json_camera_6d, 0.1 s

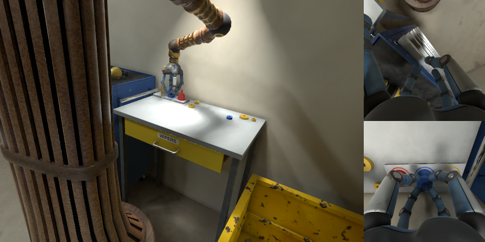R -67 -215 1475, -8 91 41, -22 -42 88, 37, tips 0 -29 178, 30 -1 179, 0 28 178, -26 0 179. L -579 -272 1239, -8 91 41, -42 34 -84, 20, tips 0 14 179, 140 0 161, 0 -26 179, -45 0 179. Base. Camera 1342, 8 -91 -41
{"right": {"position": [-0.067, -0.215, 1.475], "rotation": [-0.973, 0.019, -0.231, -0.218, -0.420, 0.881], "gripper": 0.037, "thumb": [0.000, -0.029, 0.178], "index": [0.030, -0.001, 0.179], "middle": [0.000, 0.028, 0.178], "ring": [-0.026, 0.000, 0.179]}, "left": {"position": [-0.579, -0.272, 1.239], "rotation": [0.902, 0.243, -0.358, -0.425, 0.342, -0.838], "gripper": 0.020, "thumb": [0.000, 0.014, 0.179], "index": [0.140, 0.000, 0.161], "middle": [0.000, -0.026, 0.179], "ring": [-0.045, 0.000, 0.179]}, "base": [0.000, 0.000, 0.000]}

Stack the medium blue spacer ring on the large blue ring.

{"right": {"position": [-0.068, -0.210, 1.477], "rotation": [-0.973, 0.020, -0.232, -0.218, -0.421, 0.881], "gripper": 0.023, "thumb": [0.000, -0.019, 0.174], "index": [0.015, -0.002, 0.172], "middle": [0.000, 0.016, 0.172], "ring": [-0.012, -0.002, 0.172]}, "left": {"position": [-0.579, -0.272, 1.239], "rotation": [0.902, 0.242, -0.358, -0.425, 0.342, -0.838], "gripper": 0.020, "thumb": [0.000, 0.014, 0.179], "index": [0.140, 0.000, 0.161], "middle": [0.000, -0.025, 0.179], "ring": [-0.045, 0.000, 0.180]}, "base": [0.000, 0.000, 0.000]}
